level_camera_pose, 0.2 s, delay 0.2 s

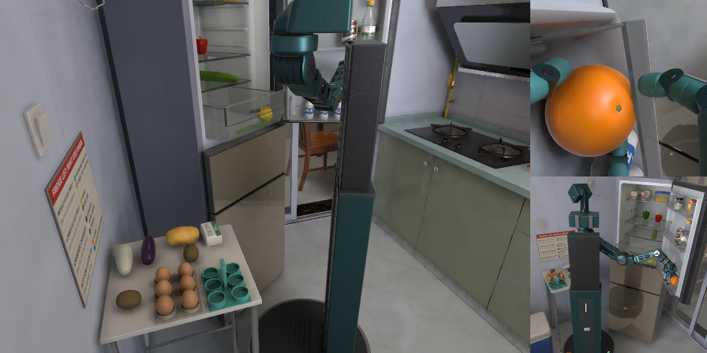R 451 389 1618, 21 95 25, -71 32 -62, 69, tips 0 -52 152, 23 13 149, -43 25 152. Base. Camera 1529, -1 42 91, 100 2 0
R613597655521595525429532438069t500500500i500500500m500500500 B500500500

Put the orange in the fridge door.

R613604654519595525428531438054t500516498i499500500m522490496
